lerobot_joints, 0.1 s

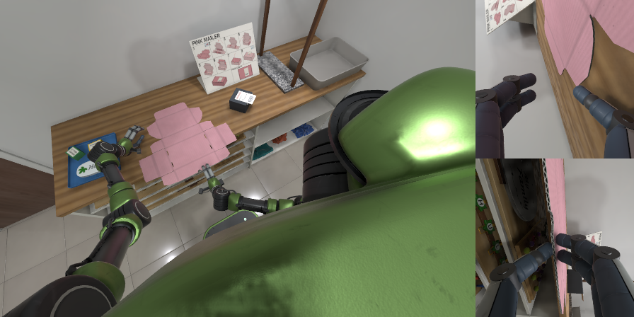R joints -50 -20 101 -39 -57 64, 451 -37 801, 99 -1 -12, 12 0 99, 1, tips 0 -9 146, 12 10 146, -12 10 146. L joints 10 29 60 25 -65 -68, 779 191 871, 67 -68 -29, -6 35 -94, 46, tips 0 32 145, 12 -31 147, -12 -31 147. Torso joints 609. Base. Camera 87 -29 1593, 38 -21 -90, -48 -87 0
{"right_j1.pos": -49.8, "right_j2.pos": -19.7, "right_j3.pos": 101.4, "right_j4.pos": -38.6, "right_j5.pos": -57.4, "right_j6.pos": 64.3, "right_grip.pos": 1, "right_thumb_x.pos": 0.0, "right_thumb_y.pos": -9.1, "right_thumb_z.pos": 145.6, "right_index_x.pos": 11.5, "right_index_y.pos": 9.5, "right_index_z.pos": 146.5, "right_middle_x.pos": -11.5, "right_middle_y.pos": 9.5, "right_middle_z.pos": 146.5, "left_j1.pos": 10.0, "left_j2.pos": 29.3, "left_j3.pos": 60.3, "left_j4.pos": 24.6, "left_j5.pos": -64.6, "left_j6.pos": -67.7, "left_grip.pos": 36, "left_thumb_x.pos": 0.0, "left_thumb_y.pos": 32.1, "left_thumb_z.pos": 145.5, "left_index_x.pos": 11.5, "left_index_y.pos": -31.0, "left_index_z.pos": 146.7, "left_middle_x.pos": -11.5, "left_middle_y.pos": -31.0, "left_middle_z.pos": 146.7, "t1.pos": 609.3, "forward.pos": 0.0, "left.pos": 0.0, "turn_left.pos": 0.0}

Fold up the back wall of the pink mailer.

{"right_j1.pos": -50.5, "right_j2.pos": -18.5, "right_j3.pos": 94.5, "right_j4.pos": -47.2, "right_j5.pos": -51.8, "right_j6.pos": 73.1, "right_grip.pos": 0, "right_thumb_x.pos": 0.0, "right_thumb_y.pos": -6.8, "right_thumb_z.pos": 144.0, "right_index_x.pos": 11.5, "right_index_y.pos": 6.3, "right_index_z.pos": 146.3, "right_middle_x.pos": -11.5, "right_middle_y.pos": 6.3, "right_middle_z.pos": 146.3, "left_j1.pos": 10.0, "left_j2.pos": 29.4, "left_j3.pos": 60.2, "left_j4.pos": 24.6, "left_j5.pos": -64.5, "left_j6.pos": -67.7, "left_grip.pos": 37, "left_thumb_x.pos": 0.0, "left_thumb_y.pos": 32.5, "left_thumb_z.pos": 145.7, "left_index_x.pos": 11.5, "left_index_y.pos": -30.9, "left_index_z.pos": 146.9, "left_middle_x.pos": -11.5, "left_middle_y.pos": -30.9, "left_middle_z.pos": 146.9, "t1.pos": 609.3, "forward.pos": -0.1, "left.pos": 0.0, "turn_left.pos": 0.0}
